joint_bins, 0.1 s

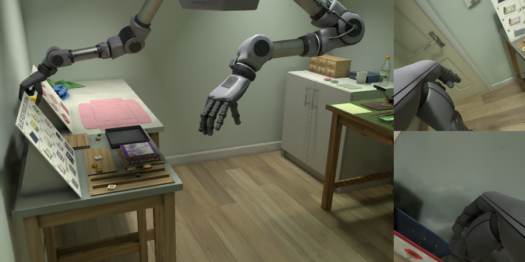R joints 11 33 68 30 -43 4, 520 -565 173, 5 -1 -100, 97 -25 5, 15, tips 15 32 124, 22 62 126, 5 61 126, -11 40 66, -27 37 60. L joints -55 26 143 -1 -51 26, 217 313 266, 0 0 -100, -100 0 0, 96, tips 15 12 123, 26 -105 124, 5 -106 125, -16 -106 122, -40 -102 103. Torso joints 784. Base. Camera 832 1078 595, -54 -77 -33, -82 57 0

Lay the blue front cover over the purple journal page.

133 125 116 130 134 120 38 128 128 128 128 128 128 128 128 128 128 128 128 128 128 128 128 128 128 128 128 128 255 128 128 128 128 128 128 128 128 128 128 128 128 128 128 128 128 128 128 128
